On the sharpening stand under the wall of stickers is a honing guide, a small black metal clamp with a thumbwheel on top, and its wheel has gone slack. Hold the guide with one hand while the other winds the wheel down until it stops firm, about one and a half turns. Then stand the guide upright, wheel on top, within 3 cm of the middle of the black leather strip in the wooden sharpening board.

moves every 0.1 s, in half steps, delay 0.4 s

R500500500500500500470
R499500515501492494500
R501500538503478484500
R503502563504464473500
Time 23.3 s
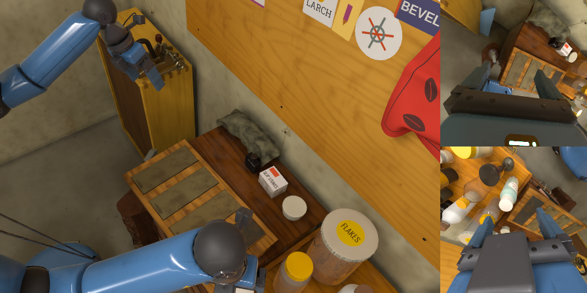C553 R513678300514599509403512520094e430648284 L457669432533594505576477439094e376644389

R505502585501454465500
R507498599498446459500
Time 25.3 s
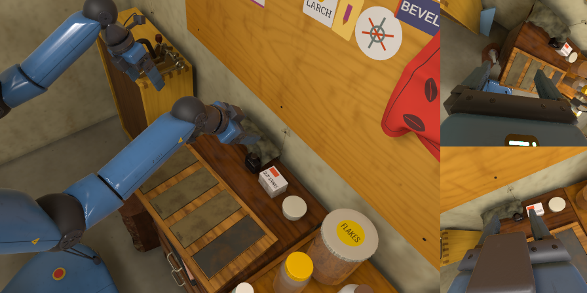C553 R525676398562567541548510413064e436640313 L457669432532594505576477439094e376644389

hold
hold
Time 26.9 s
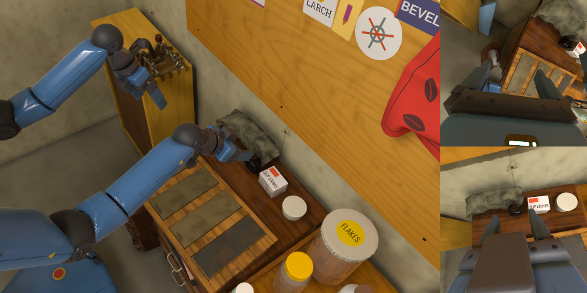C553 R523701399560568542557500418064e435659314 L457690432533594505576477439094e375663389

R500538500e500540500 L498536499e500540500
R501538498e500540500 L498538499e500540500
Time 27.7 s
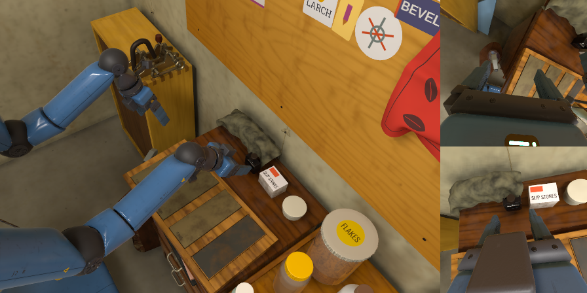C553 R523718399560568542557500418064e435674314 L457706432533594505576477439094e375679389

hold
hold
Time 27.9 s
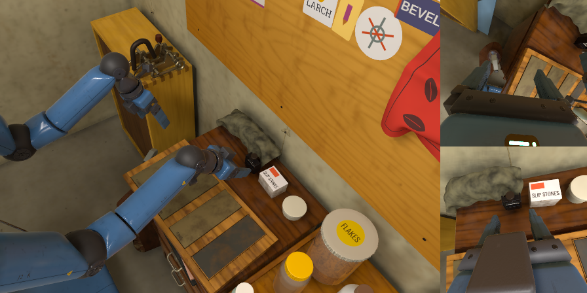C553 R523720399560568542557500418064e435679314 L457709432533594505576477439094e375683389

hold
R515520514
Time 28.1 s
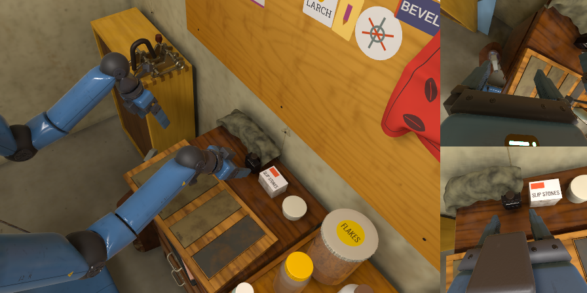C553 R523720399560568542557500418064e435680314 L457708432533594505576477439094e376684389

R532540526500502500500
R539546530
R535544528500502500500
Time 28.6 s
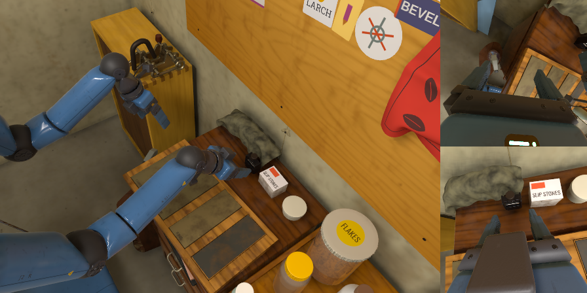C553 R524722400560568542557500418064e436678315 L457709432533594505576477439094e376684389

R508508506500500500460
R502500501500500500460
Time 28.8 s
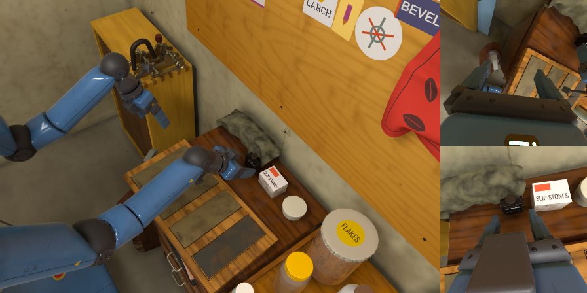C553 R529727403560568542557500418064e441674320 L457709432533594505576477439094e376684389

R498500499500500500460
R500500500500500500490
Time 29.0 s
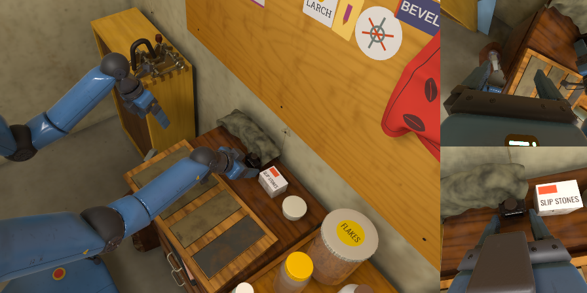C553 R532731406560568541556500417064e445670324 L457709432533594505576477439094e376684389

R500500500500500500490
R498498499500500500490 L502500496498496499460
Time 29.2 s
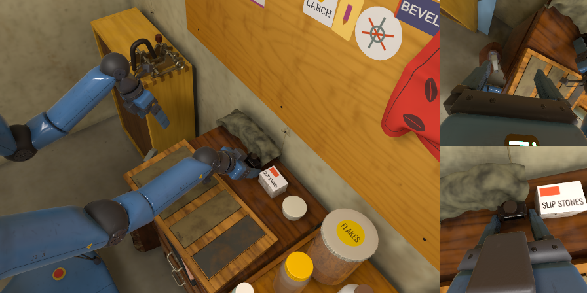C553 R533732407560568541556500417062e447668326 L457709432533594505576477439094e376684389

R495488497 L509494482486476491460
R494476495 L517488466472454484460
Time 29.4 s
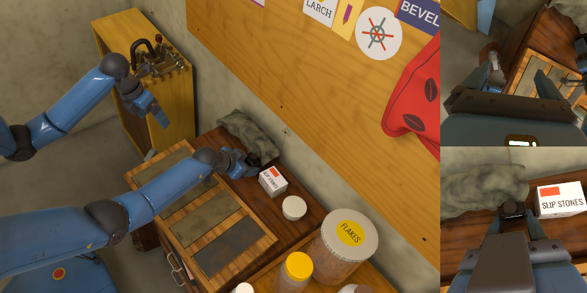C553 R533732407560568541556500417052e447668326 L457709432533594505576477439094e376684389

R489462486496496498500 L523484453460438481500
R483454476490492497500 L526482446452428479460
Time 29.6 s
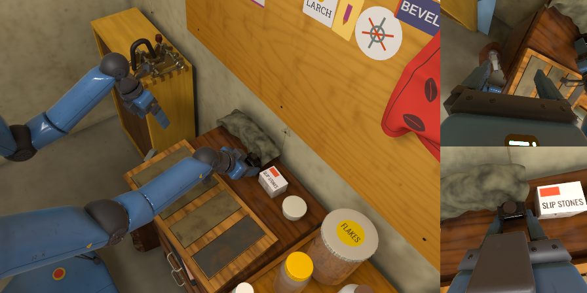C553 R533732407561568541556500417051e447668326 L457709432533594505576477439094e376684389

R475456464487490498500 L529480441444422482460
R474462454486488497500 L529478441437420487470
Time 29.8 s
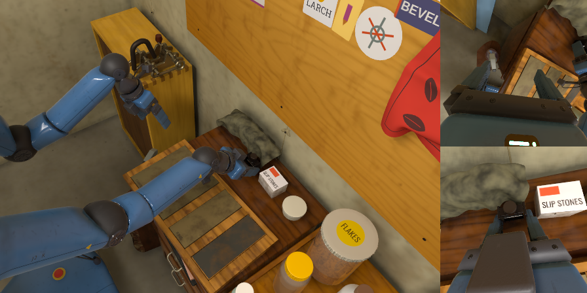C553 R532732407560568541556500417051e446669325 L458708431535594504580472447094e375684389

R474470448487486496500 L530478439435422493500
R474474443487486496500 L530480439433422496500
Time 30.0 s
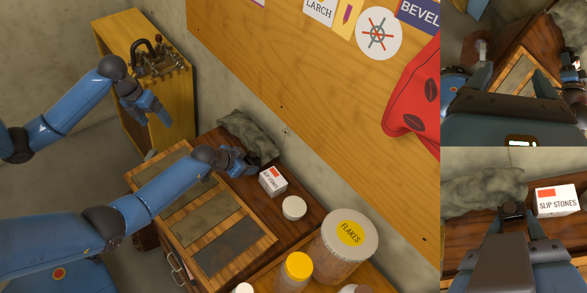C553 R531728405560569541557499418051e444671323 L460707426541591499587460471077e374685388

R473478440487488496500 L528480438430422502500
R473480440487488496500 L528478438426424506500
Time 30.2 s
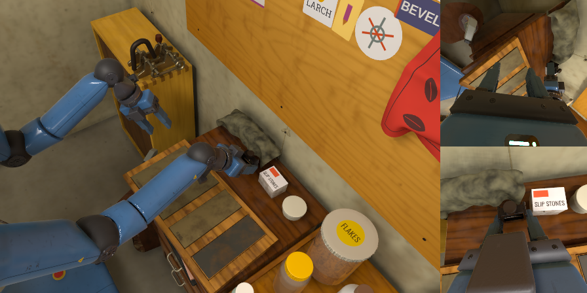C553 R529723402559570540560495420051e441675319 L464705419549587494587451506048e372686386

R473482440487486496500 L528478438426424511500
R473484440487486496500 L526480437425424517500
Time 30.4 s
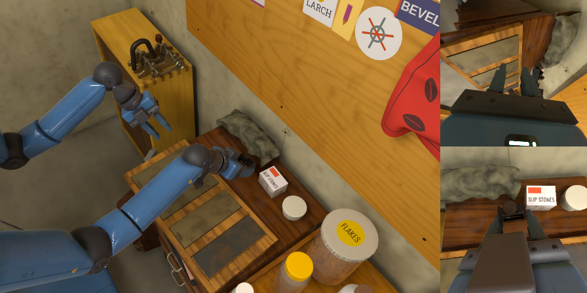C553 R526720396558572539564490424051e437679314 L467702413554583488578455543033e371686384

R473484440487486494500 L526478437423424521500
R473484440487488494500 L526478437423426525500
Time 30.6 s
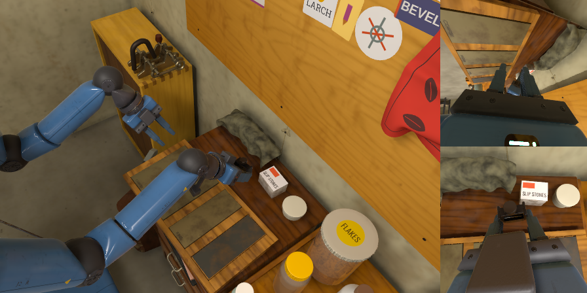C553 R523717389557573538568485428051e434682310 L470700406558580484561471574033e371687383

R473484440487488494500 L525478439425426530500
R474484443488486492500 L525478439426426533500
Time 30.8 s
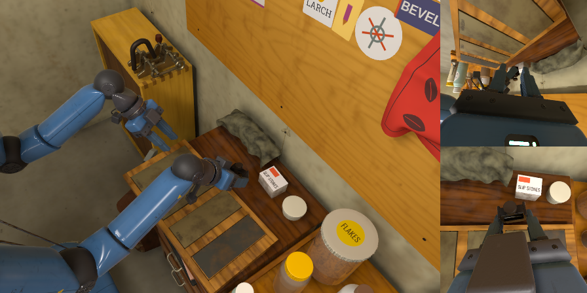C553 R519715381556574537572479434051e429685303 L474697397561576478530504595033e372686381

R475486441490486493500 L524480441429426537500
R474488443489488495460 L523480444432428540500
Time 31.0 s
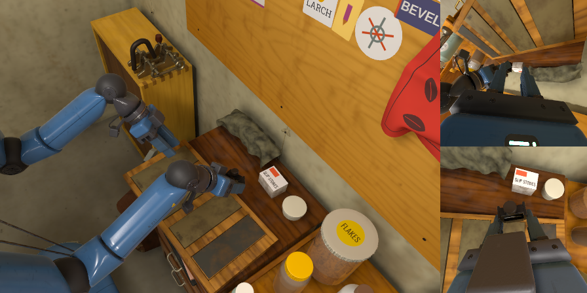C553 R516713375555575537575475439051e425687299 L477695390562574474501533594033e374686380

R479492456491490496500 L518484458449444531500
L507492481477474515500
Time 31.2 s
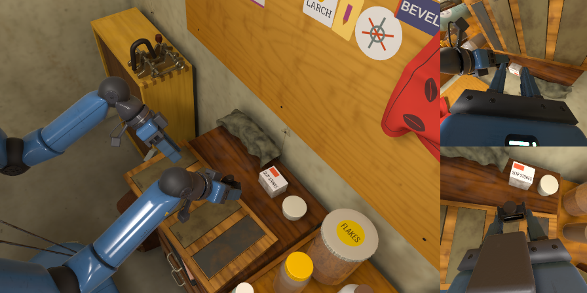C553 R514712370555575536577471442051e424688297 L479693385562573471478551583033e375686380

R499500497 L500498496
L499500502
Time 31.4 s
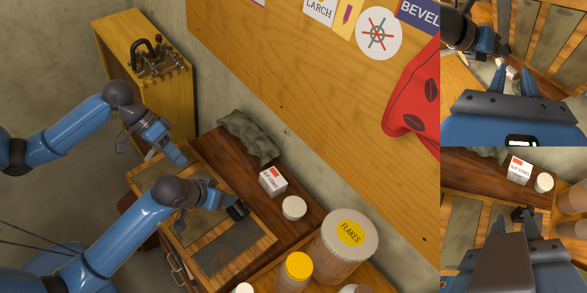C553 R511710363555575536579467448041e420689293 L482691379560573468450565557033e378685379

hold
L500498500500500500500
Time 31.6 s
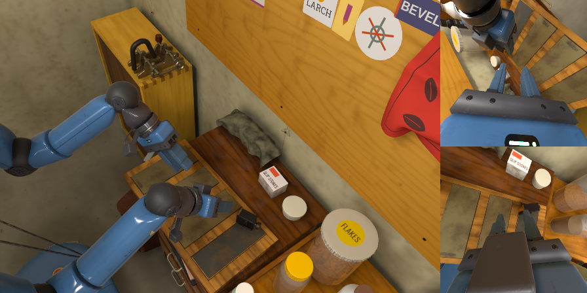C553 R508709358555575536580464452041e417690289 L484689374558574466432567529033e381683378

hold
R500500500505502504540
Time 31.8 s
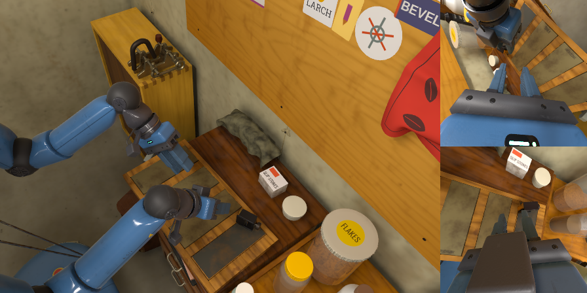C553 R508709358555575536580464453027e417690289 L484689373558574466430566526033e382683378

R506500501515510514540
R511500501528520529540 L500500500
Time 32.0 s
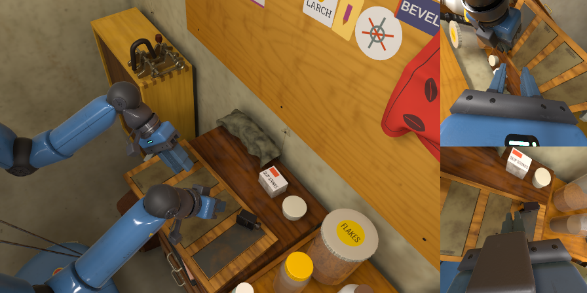C553 R508709358555575536580464453000e417690289 L484689373558574466430566526033e382683378

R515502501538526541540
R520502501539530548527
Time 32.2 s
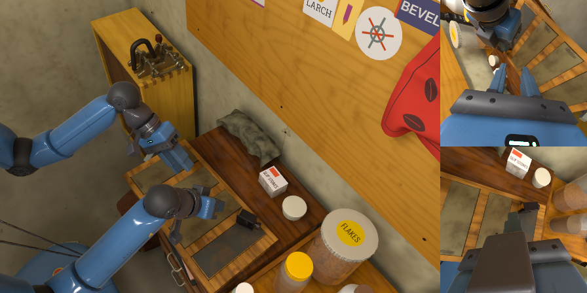C553 R508709358555575536580464453000e417690289 L484689373558574466430566526033e382683378

R521500499536530553500
R522500500533530556500
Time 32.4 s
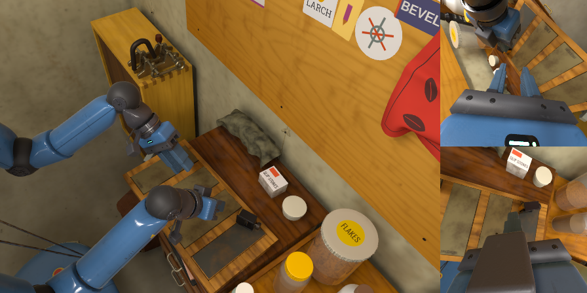C553 R509709358553576538580470448005e418690290 L484689373558574466430566526033e382683378

R522502500529532559500
R523502498521532561500
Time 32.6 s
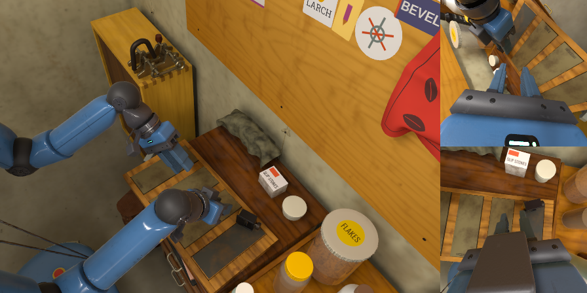C553 R510710358545578544578490438034e421689290 L484689373558574466430566526033e382683378

R522500495514532562500
R524500496505532563500
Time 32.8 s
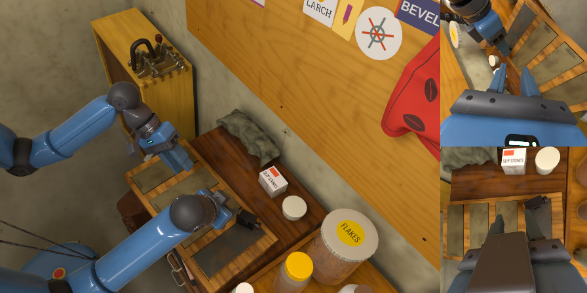C553 R513710358535579551569515429046e426688292 L484689373558574466430566526033e382683378

R525502494496532563500
R525502494488532561500
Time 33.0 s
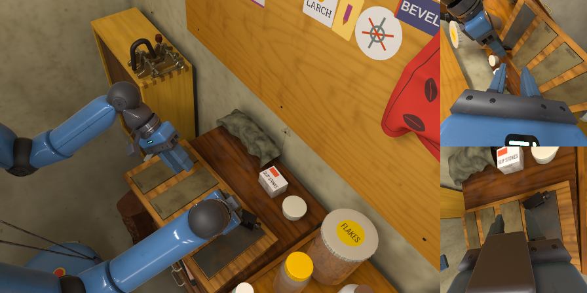C553 R515710358523579556554537425046e432686293 L484689373558574466430566526033e382683378

R524504492479532557500
R523504489472532553500
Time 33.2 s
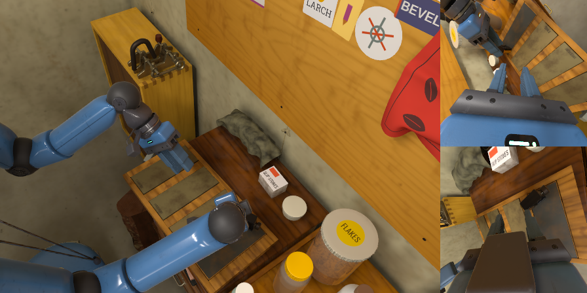C553 R518710358511580559534552422046e440683294 L484689373558574466430566526033e382683378

R523502489466530548500
R520502490462528542500
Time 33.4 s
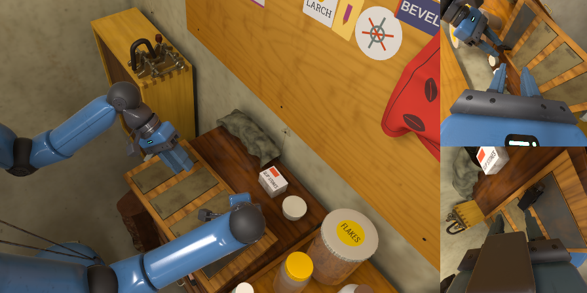C553 R521711357498582557511557419046e448679296 L484689373558574466430566526033e382683378

R518504491461526534500
R515504492465522525500
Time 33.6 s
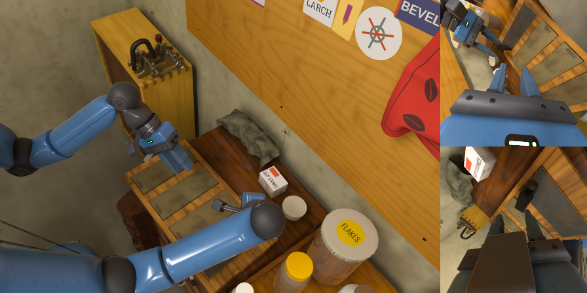C553 R523711357486584552488551415046e457673299 L485689373558574466430566526033e382683378

R509504495473516518500
R504504497481510511500
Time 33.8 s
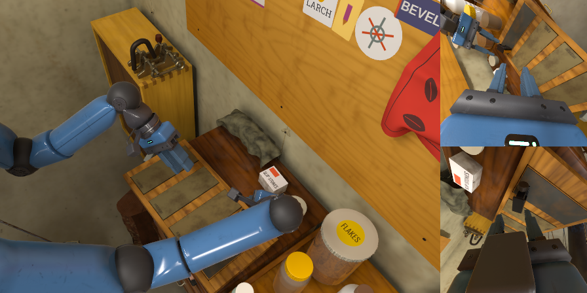C553 R526712355475587543470536412046e465666302 L485689373558574466430566526033e382683378

R501502498491506505500
hold
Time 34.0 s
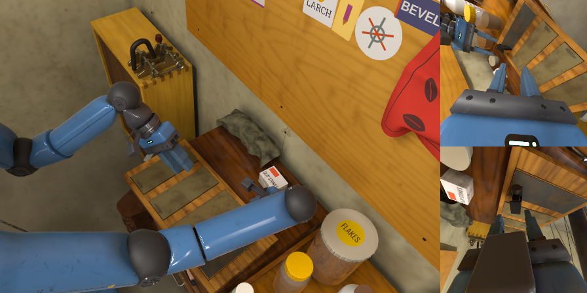C553 R528712354467588533457517411046e473656306 L485689373558574466430566526033e382683378

hold
hold
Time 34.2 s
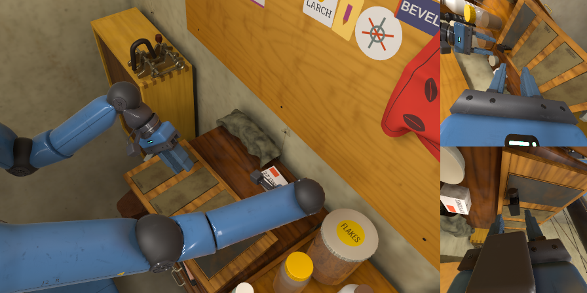C553 R529713354462589526450504413046e478648309 L485689373558574466430566526033e382683378

R492518503
R485536508
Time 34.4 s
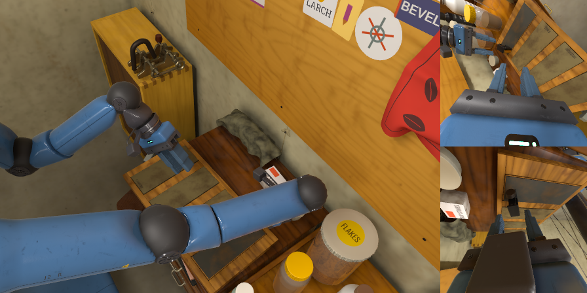C553 R529713354461589523448500415046e480645310 L484689373558574466430566526033e382683378

R479546512
R479544512
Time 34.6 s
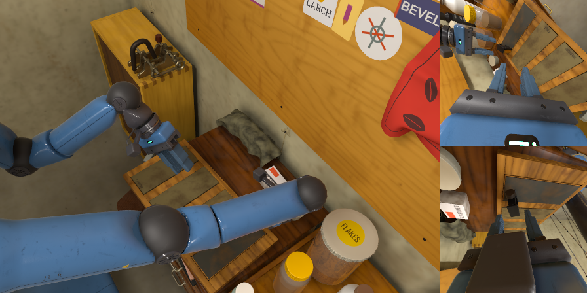C553 R529713354461589524448500415046e480645310 L484689373558574466430566526033e382683378

R482536509
R490524506500500500460
